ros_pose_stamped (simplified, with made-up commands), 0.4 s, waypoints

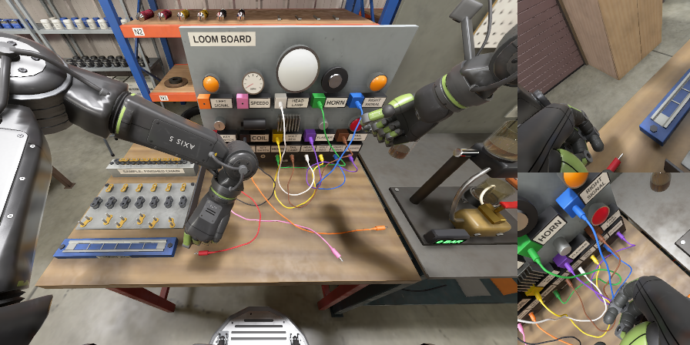R 450 -219 311, 17 81 -56, 49 -56 -66, 11, tips 18 29 107, 18 66 108, 6 43 75, -10 40 66, -22 40 60. L 320 144 103, 20 27 -94, 92 -39 8, 11, tips 18 -29 107, 18 -66 108, 7 -44 74, -10 -40 66, -22 -39 59. Base. Head 0 47. Camera 102 -2 545, 68 0 -73, 0 -100 0
right_pose: {position: {x: 0.4498, y: -0.2193, z: 0.3112}, orientation: {x: -0.863, y: -0.189, z: -0.193, w: 0.427}}
right_gripper: {position: 0.0105}
right_thumb: {thumb_x: 0.0178, thumb_y: 0.0288, thumb_z: 0.1068}
right_index: {index_x: 0.0177, index_y: 0.0657, index_z: 0.1081}
right_middle: {middle_x: 0.0062, middle_y: 0.0430, middle_z: 0.0745}
right_ring: {ring_x: -0.0099, ring_y: 0.0402, ring_z: 0.0665}
right_little: {little_x: -0.0218, little_y: 0.0395, little_z: 0.0595}
left_pose: {position: {x: 0.3198, y: 0.1436, z: 0.1027}, orientation: {x: -0.819, y: -0.547, z: -0.161, w: 0.057}}
left_gripper: {position: 0.0111}
left_thumb: {thumb_x: 0.0176, thumb_y: -0.0287, thumb_z: 0.1067}
left_index: {index_x: 0.0177, index_y: -0.0657, index_z: 0.1077}
left_middle: {middle_x: 0.0067, middle_y: -0.0438, middle_z: 0.0744}
left_ring: {ring_x: -0.0095, ring_y: -0.0403, ring_z: 0.0657}
left_little: {little_x: -0.0216, little_y: -0.0389, little_z: 0.0595}
base: {forward: 0.0000, left: 0.0000, turn_left: 0.000}
head: {pan: 0.000, tilt: 0.822}

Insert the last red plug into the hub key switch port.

right_pose: {position: {x: 0.4478, y: -0.2433, z: 0.3192}, orientation: {x: -0.863, y: -0.189, z: -0.193, w: 0.427}}
right_gripper: {position: 0.0104}
right_thumb: {thumb_x: 0.0175, thumb_y: 0.0281, thumb_z: 0.1064}
right_index: {index_x: 0.0172, index_y: 0.0654, index_z: 0.1072}
right_middle: {middle_x: 0.0062, middle_y: 0.0431, middle_z: 0.0747}
right_ring: {ring_x: -0.0099, ring_y: 0.0403, ring_z: 0.0663}
right_little: {little_x: -0.0215, little_y: 0.0397, little_z: 0.0591}
left_pose: {position: {x: 0.3098, y: 0.1386, z: 0.0727}, orientation: {x: -0.729, y: -0.660, z: -0.145, w: 0.111}}
left_gripper: {position: 0.0110}
left_thumb: {thumb_x: 0.0182, thumb_y: -0.0280, thumb_z: 0.1064}
left_index: {index_x: 0.0178, index_y: -0.0651, index_z: 0.1080}
left_middle: {middle_x: 0.0066, middle_y: -0.0438, middle_z: 0.0738}
left_ring: {ring_x: -0.0096, ring_y: -0.0398, ring_z: 0.0653}
left_little: {little_x: -0.0215, little_y: -0.0388, little_z: 0.0595}
base: {forward: 0.0001, left: 0.0003, turn_left: 0.000}
head: {pan: 0.002, tilt: 0.821}
